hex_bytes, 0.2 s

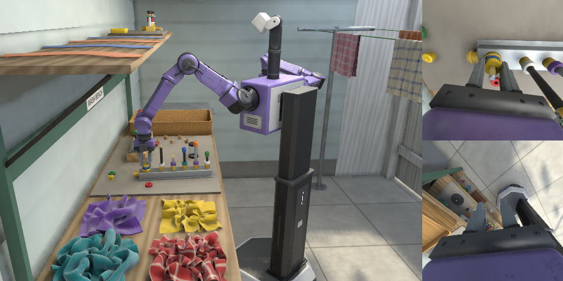R 361 476 2298, 0 100 0, 91 0 -42, 33. L -313 663 1542, 0 100 0, 100 0 -4, 33. Base. Camera 749, 0 33 94, 100 0 0

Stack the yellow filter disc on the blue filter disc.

800800800800800800A5E8008008008008008007E6800800800
